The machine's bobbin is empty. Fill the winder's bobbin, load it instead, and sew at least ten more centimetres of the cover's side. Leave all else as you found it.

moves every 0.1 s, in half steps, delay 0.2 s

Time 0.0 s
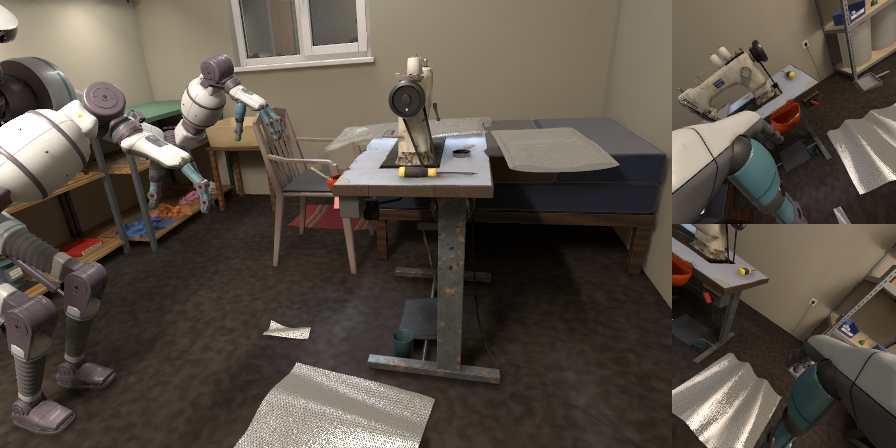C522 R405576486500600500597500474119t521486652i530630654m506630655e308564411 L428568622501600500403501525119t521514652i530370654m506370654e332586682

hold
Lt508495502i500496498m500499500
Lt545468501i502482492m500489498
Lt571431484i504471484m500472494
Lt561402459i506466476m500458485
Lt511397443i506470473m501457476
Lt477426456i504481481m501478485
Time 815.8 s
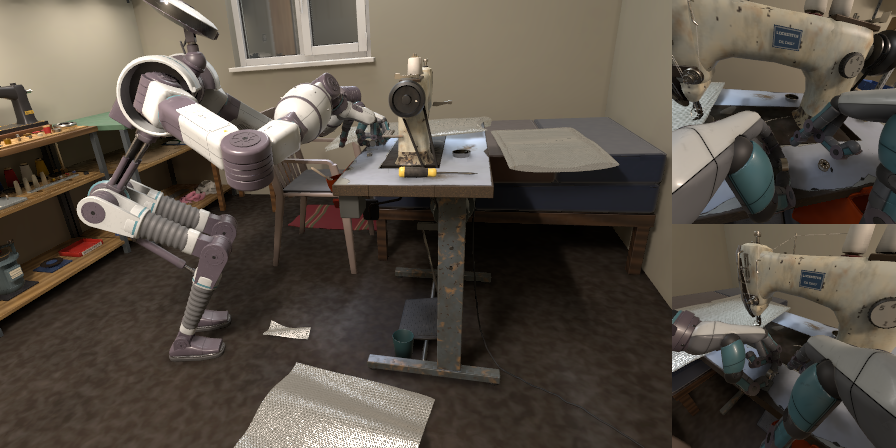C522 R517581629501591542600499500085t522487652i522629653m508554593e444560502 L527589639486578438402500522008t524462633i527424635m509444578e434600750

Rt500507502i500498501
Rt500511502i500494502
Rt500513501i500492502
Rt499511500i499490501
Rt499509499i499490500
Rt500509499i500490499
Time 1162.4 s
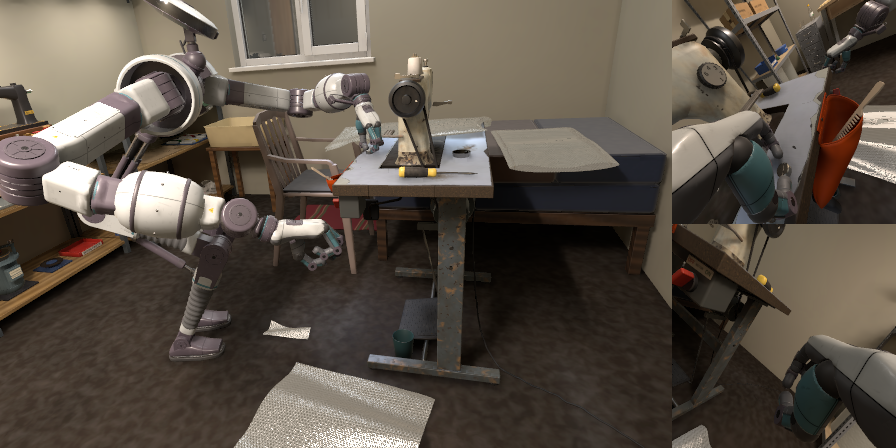C522 R486626493542591503590458506000t524544633i527573636m508554593e334549474 L523590626503600495460506591018t524469633i526415635m509445593e456560749

L500504502
L499506504
L499504504
hold
hold
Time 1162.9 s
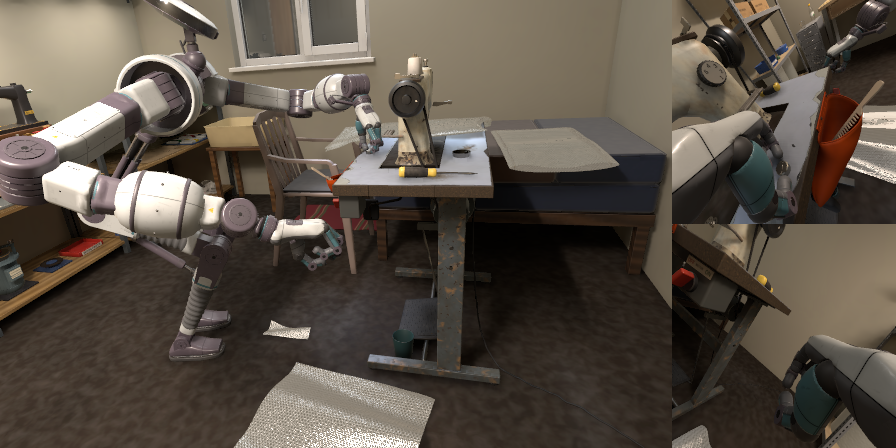C522 R486626493542591503590458506000t524544633i527573636m508554593e334549474 L523591627502600495460506591018t524469633i526415635m509445593e456561750

hold
Lt500496500i500504500
Lt500495500i500505500
Li500505500
Li500505500
Lt500499500i500505500
Lt500498500i500505500
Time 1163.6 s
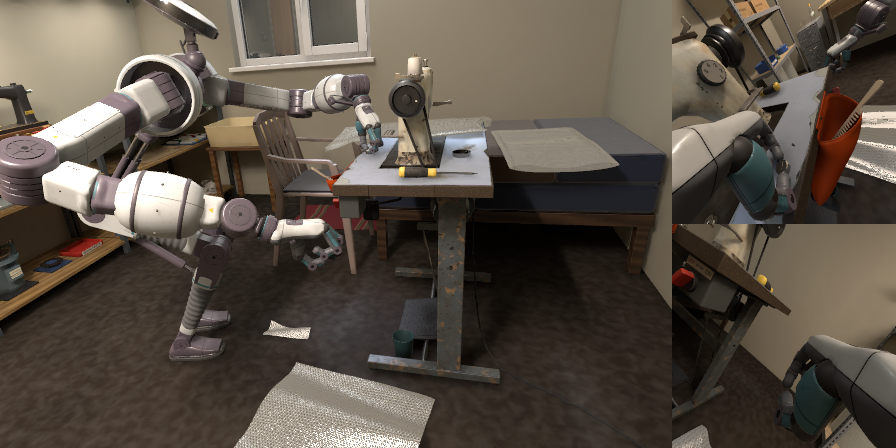C522 R486626493542591503590458506000t524544633i527573636m508554593e334549474 L523591627503600495460506591011t524464633i526420635m509445593e456561750

Lt500501499i500501499
Lt501499498i501502498m500500498
Lt501497498i501503498m500501496
Lt501496498i501504498
Lt500495499i500505499m500500496
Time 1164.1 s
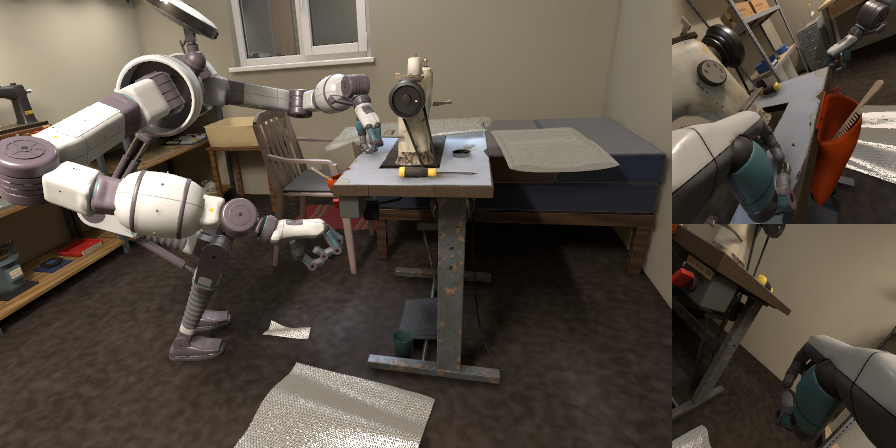C522 R486626493542591503590458506000t524544633i527573636m508554593e334549474 L523591627503600495460506591009t524464633i527424635m509445592e456561750

Lm500500496
Lm500500496
L500502500t501494498i501505498m500500496
Li501506498m500500496
Lm500500496
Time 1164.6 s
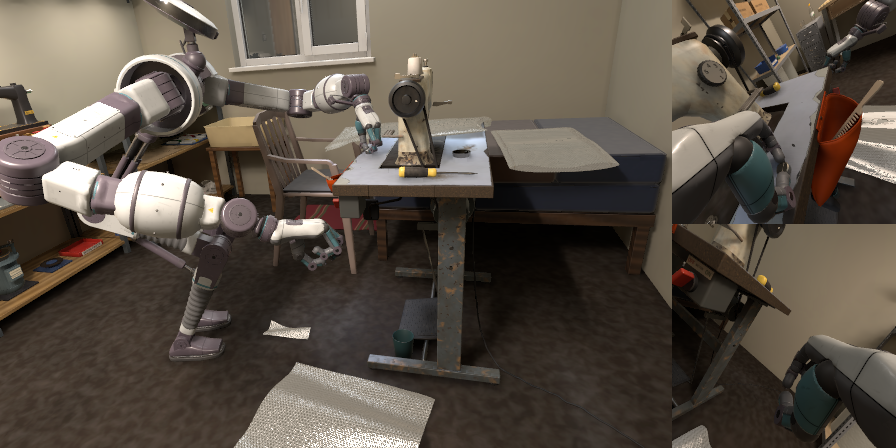C522 R486626493542591503590458506000t524544633i527573636m508554593e334549474 L523591627503600494460506591007t524463633i527425635m509446585e456561750

hold
Lm500499497
hold
hold
L502498499500494502500
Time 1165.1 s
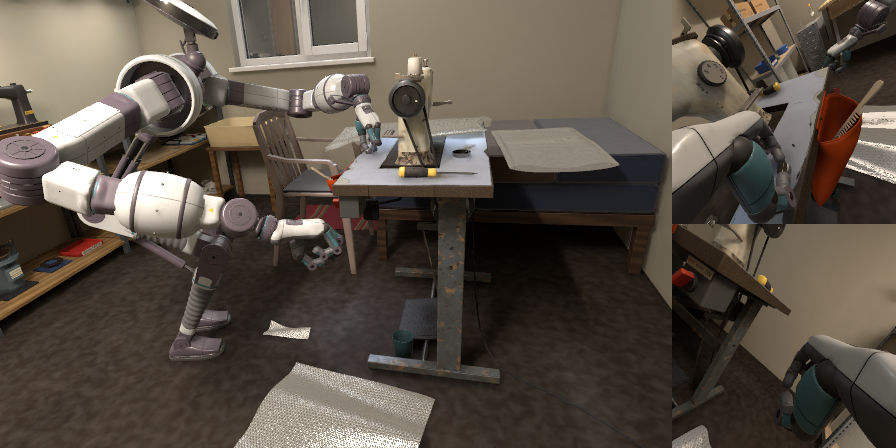C522 R486626493542591503590458506000t524544633i527573636m508554593e334549474 L523591627503600494460506591007t524463633i527425635m509445580e456561750

L505494497500486500500
L502492499500476500500
L500494500500470500500
L500498502500464500500
L500500502500462498500e499498504
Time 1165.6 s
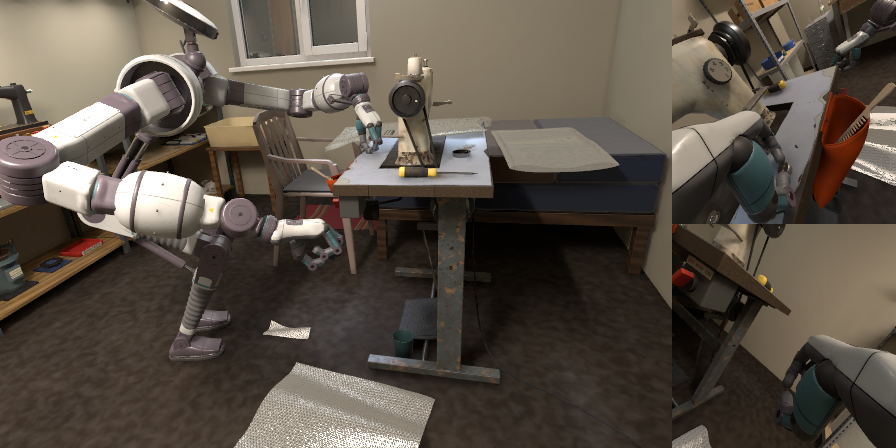C522 R486626493542591503590458506000t524544633i527573636m508554593e334549474 L523590627503600495447506584007t524463633i527425635m509445579e456560751

L500500502502460499500
L500498502500460500500
L500498500500460500500
L500500502500462500500
L498500500502462499500e510498484
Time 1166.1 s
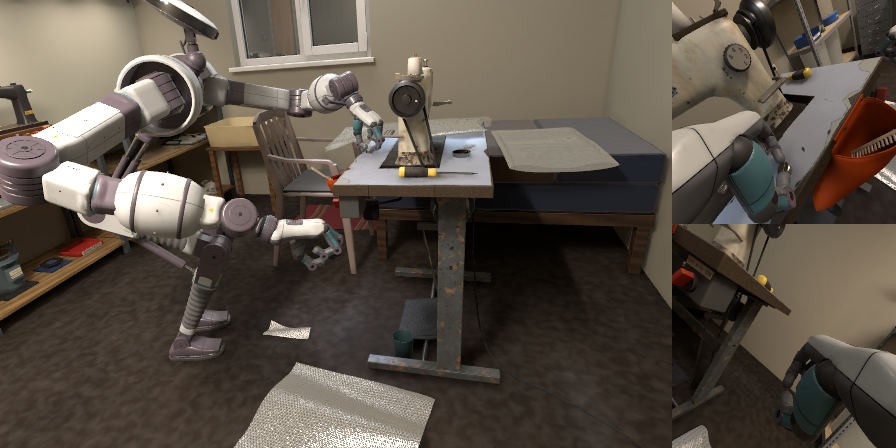C522 R486626493542591503590458506000t524544633i527573636m508554593e334549474 L523590627504600495423506564007t524463633i527425635m509445579e456561750

L498500500502460499500
L498500500502460499500
L498502501502460500500
L498502501502462500500
L498500500502462500500e516500469
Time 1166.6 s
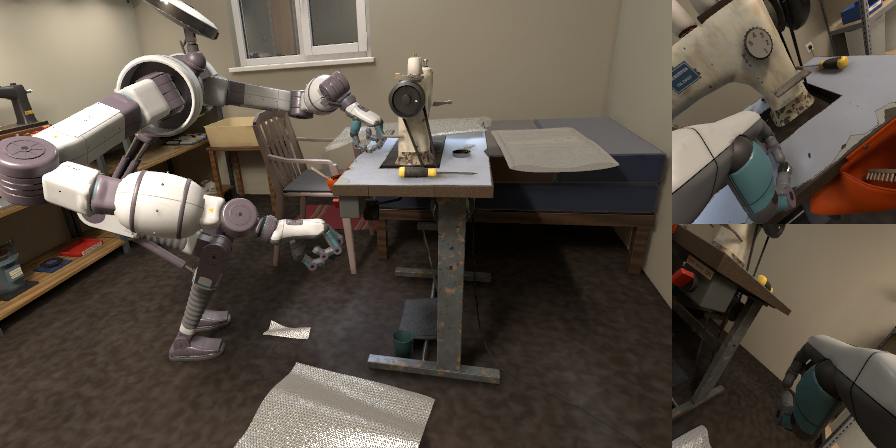C522 R486626493542591503590458506000t524544633i527573636m508554593e334549474 L523590628506600497406506534007t524463633i527425635m509445579e458562745

L498500500502460500500
L498500500502460500500
L498502500502462500500
L498502500502464500500
L498502500502468500500e515498464
